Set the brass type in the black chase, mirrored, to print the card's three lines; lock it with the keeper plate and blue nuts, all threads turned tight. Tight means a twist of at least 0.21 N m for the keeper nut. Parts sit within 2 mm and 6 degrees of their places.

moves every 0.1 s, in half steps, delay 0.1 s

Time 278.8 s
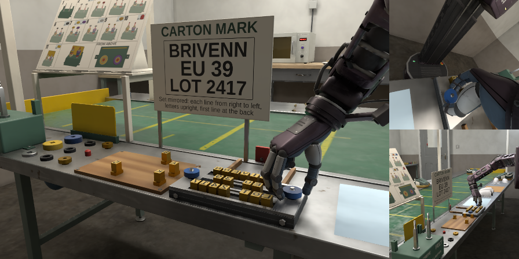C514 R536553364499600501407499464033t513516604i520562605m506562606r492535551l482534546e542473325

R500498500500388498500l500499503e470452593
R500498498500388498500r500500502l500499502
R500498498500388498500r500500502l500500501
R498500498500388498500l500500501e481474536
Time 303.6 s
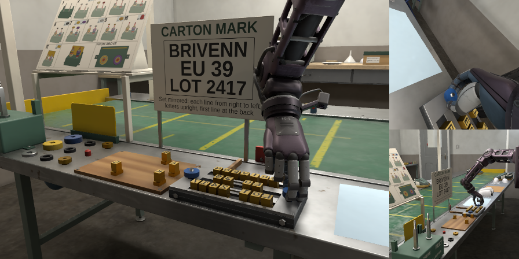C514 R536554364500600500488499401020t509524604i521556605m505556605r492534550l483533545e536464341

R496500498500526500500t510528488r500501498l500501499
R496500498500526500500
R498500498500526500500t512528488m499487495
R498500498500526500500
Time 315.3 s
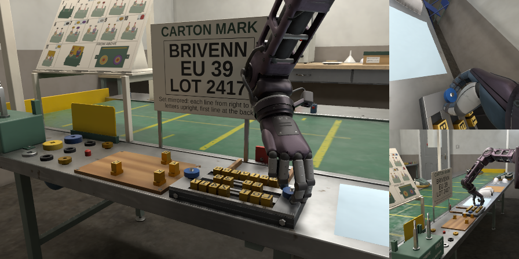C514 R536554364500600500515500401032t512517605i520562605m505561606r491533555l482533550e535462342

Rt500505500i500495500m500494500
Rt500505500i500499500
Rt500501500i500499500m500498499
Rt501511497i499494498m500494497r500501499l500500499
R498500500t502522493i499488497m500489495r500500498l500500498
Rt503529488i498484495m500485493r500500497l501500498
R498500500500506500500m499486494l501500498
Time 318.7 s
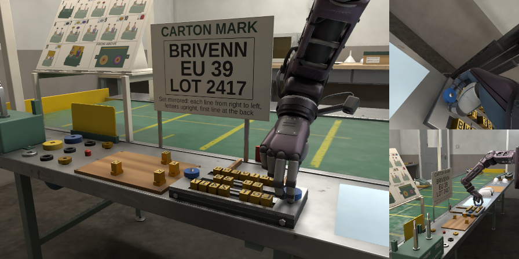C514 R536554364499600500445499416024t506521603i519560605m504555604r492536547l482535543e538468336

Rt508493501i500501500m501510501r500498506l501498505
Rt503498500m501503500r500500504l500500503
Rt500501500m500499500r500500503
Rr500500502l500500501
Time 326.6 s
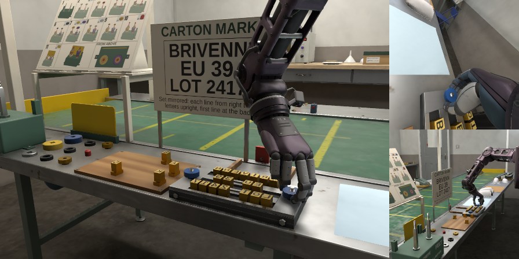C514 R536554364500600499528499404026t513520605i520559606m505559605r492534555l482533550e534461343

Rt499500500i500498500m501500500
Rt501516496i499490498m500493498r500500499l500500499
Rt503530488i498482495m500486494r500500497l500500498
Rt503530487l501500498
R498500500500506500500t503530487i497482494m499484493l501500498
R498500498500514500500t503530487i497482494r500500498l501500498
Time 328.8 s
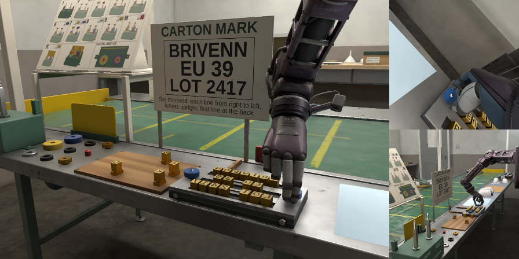C514 R536554363499600499467499406019t505524603i518556605m506555605r491536547l482535543e537466339

Rt506512497i500494498m499495498
Rt500499500i500501500m500501500
Rt500497500i499503500m500503500
Rt500495500i499505500m500505500
R498498500500502498500t505490500i500509500m500509500r500498502l500499503
Rt507492501i502508500m500506501r500498506
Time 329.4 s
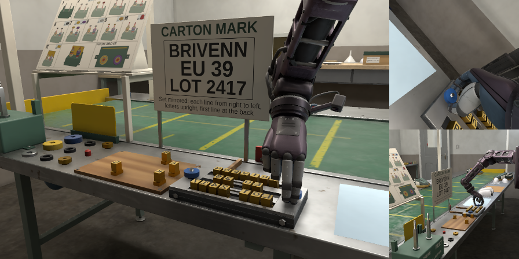C514 R536554364499600499467499406027t504520603i517560605m506559605r491536547l482535543e537466339

Rt506496501i502501500m500502501r500499505l501498505
Rt504500500i502497500m500499500r500500503l500500503
Rt502502500r500500502l500500503
Rl500500501
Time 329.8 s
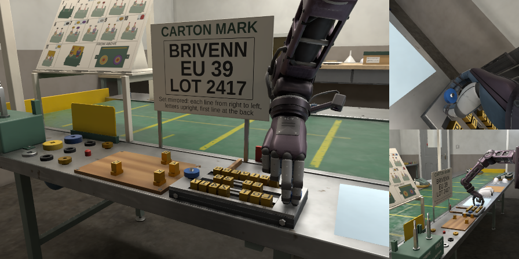C514 R536554364500600499466499406035t512515604i520563605m506562605r492534553l482534548e537466339

Rr500500502l500500501
Rr500500502l500500501
Rt501500500
R498494500502500500500t501498500i500502500m500502500
R496484498502500498500l501499501
R496472498504500494500
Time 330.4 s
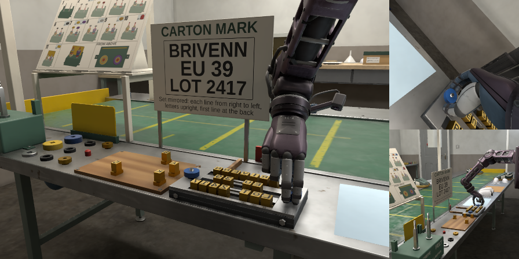C514 R536553364500600500466500406037t513515604i520564605m506564605r492534555l482533549e537465338

R496466498508500490500
R484470506510496490500
R463482519506488494500e492476514
R439492534502478498500e477484543
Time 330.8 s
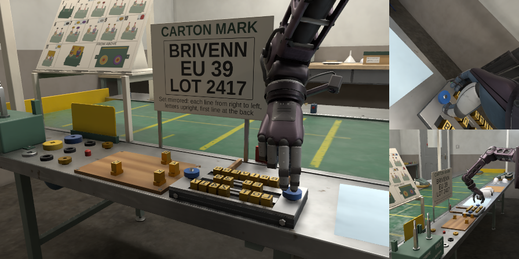C514 R533547365506600506470507405038t513514604i520564605m506564605r492534555l482533550e537459337

R419498546500470500500
R407500552500466500500
R403500553500464500500
R405500554500464500500
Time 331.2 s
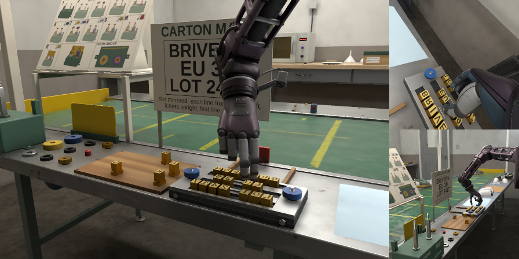C514 R516547375505600507492507401038t513514604i520564605m506564605r492534555l482533550e529458351

R405498554500466500500
R415500548500470500500e438502562
R431502536498476502500e439494554
R455510525494484502500e451504541
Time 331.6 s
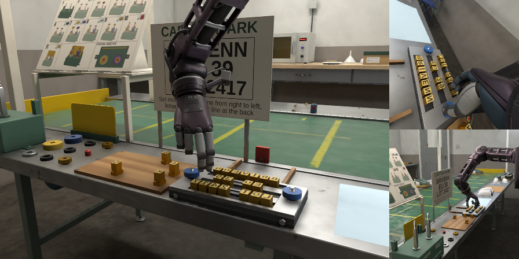C514 R498548385503600507514506401038t513514604i520564605m506564605r492534555l482533550e516458364

R482520512490492504500e471526525
R496528504488498506500e486532512
R500528500492500504500
R500520500
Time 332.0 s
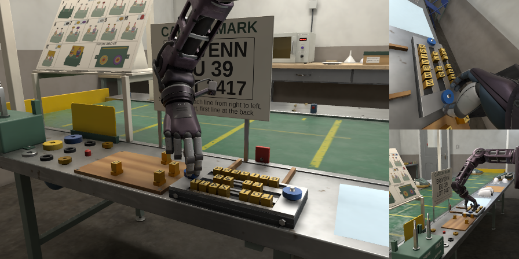C514 R496553387500600500517500402038t513514604i520564605m506564605r492534555l482533550e512464368

R498510498
hold
hold
hold
Rt500505500i500495500m500495500
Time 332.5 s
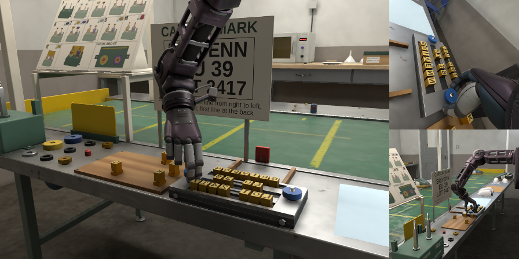C514 R496554386500600500517500402038t513514604i520564605m506564605r492534555l482533550e512465368

hold
Rt500505500i500495500
Rt500504500i500495500m500495500
Rt500504500i500495500m500495500
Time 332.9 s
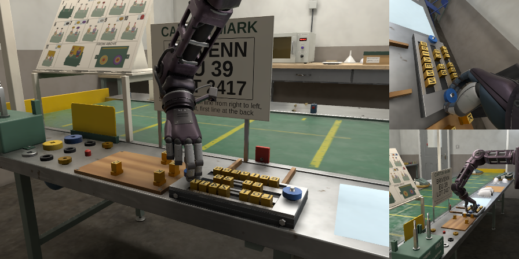C514 R496554386500600500517500402027t513519604i520559605m506559605r492534555l482533550e512465368

Ri500495500
Rt500499500i500500499
Rt501513497i499493498m499494498r500500499l500500499
Rt503527491i498486496m499488495r500500498l500500498
Rt504537483i498481493m499483492
R498500500500506500500r500500497l501500498
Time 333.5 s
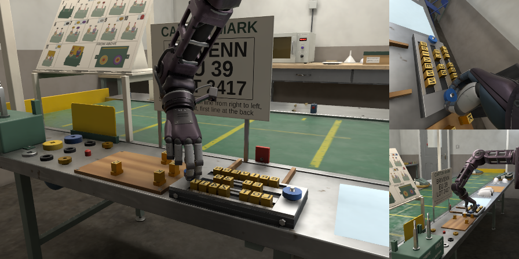C514 R496554386500600500517500402021t513522604i520556605m505555605r492534554l482533549e512465368

R498500500500516500500t505535483i497479492m499483492l501500498
R500498500500524500500r500500498
R500498498500528500500r500500498l500500498
R498500498500528500500r500500498l500500498
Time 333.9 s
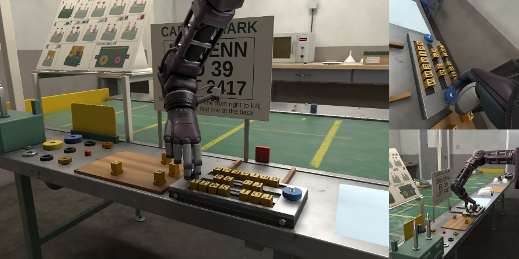C514 R496554387500600500505500400019t510523604i520556605m503554605r492533552l483533547e513466367

R496500498500528500500
R496498500500528500500t510535483r500500498l500501498
R496498500500528500500
R496498500500528500500
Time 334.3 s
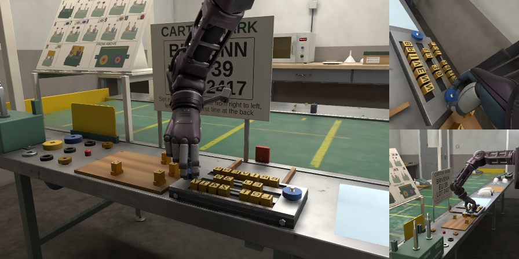C514 R497554386500600499486499401018t507523604i520554605m503554605r492533549l482533544e515467365

R496498500500528500500t513535483r500501499l500501499
R496498500500528500500
R496498500502528500500t516535483
R498498500502528500500
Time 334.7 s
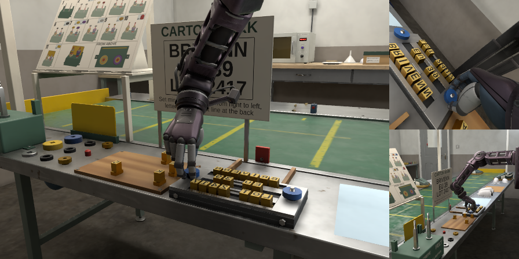C514 R496554386500600499467499406017t505524603i521555605m502552604r492534548l482535543e518468363

R498498500500528500500t516535482i496479491m502486493r500501499
R498498500500530500500
R498498498500530500500t518535482i495478491
R502498498500528500500
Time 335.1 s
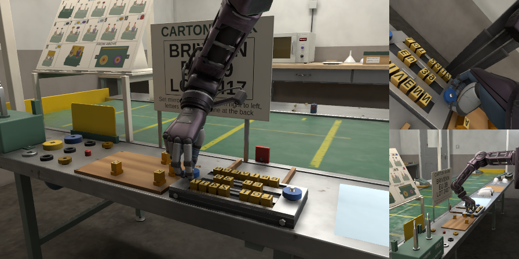C514 R496554387499600499452499412016t505525603i522555605m504551604r492535548l482535543e520468361

R506500494500528500500t517531483m500490495r499501499
R510498492500528498500t509529485i503482493m500490494
R510498488500528498500m500497499
R512500486500522500500t508524487
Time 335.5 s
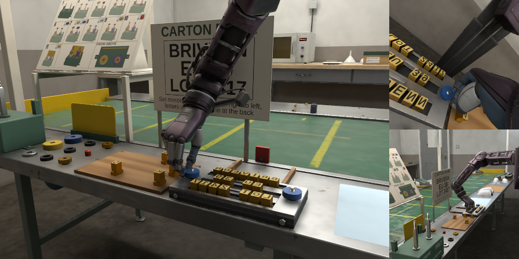C514 R494554388499600500433500425001t506534601i515553605m505541599r491536547l482535543e523468358

Rt510526487i500479492m499494498
R512500488
Ri500479492m500492497
Rt512527485i502478491m501491496
